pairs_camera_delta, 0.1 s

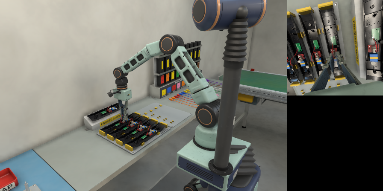R -120 130 1290, 3 94 35, -79 -19 58, 10. Base. Camera 1448, -3 -93 -37

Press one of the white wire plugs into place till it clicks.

position x=+0 y=+0 z=+0 rotation rx=+0.0 ry=+0.0 rz=+0.1 grip=-10 | base forward=+0 left=+0 turn_left=+0.0
